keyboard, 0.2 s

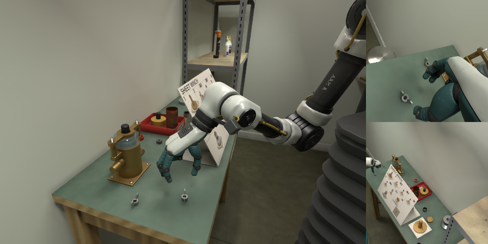R -2 349 434, 0 100 0, -96 0 -27, 55, tips 15 12 124, 24 82 125, 6 82 125, -10 40 66, -22 39 60. Base. Camera 434, 0 41 91, 100 -1 0

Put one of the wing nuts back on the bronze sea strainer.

> d6 f16 s4 q1
